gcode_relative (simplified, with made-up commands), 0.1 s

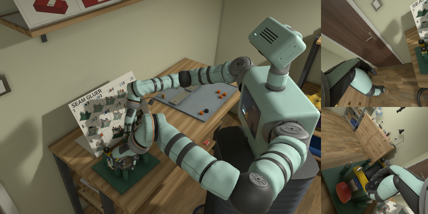R 563 -139 158, -1 0 -100, 44 90 -1, 18, tips 11 24 104, 20 56 105, 5 55 105. L 557 231 347, 0 0 -100, -100 0 0, 21, tips 13 -16 104, 13 -62 105, 5 -37 62. Base. Camera 463 763 992, -3 -79 -61, -100 4 0

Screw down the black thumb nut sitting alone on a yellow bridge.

T1 G91 G1 X-0.4 Y0.4 Z0.3 A0.1 B0.2 C-10.7 S3.3
T1 M100 (index) -0.1 -1.4 -1.1
T2 G91 G1 X0.0 Y0.0 Z0.0 A0.0 B0.0 C0.0 S20.8
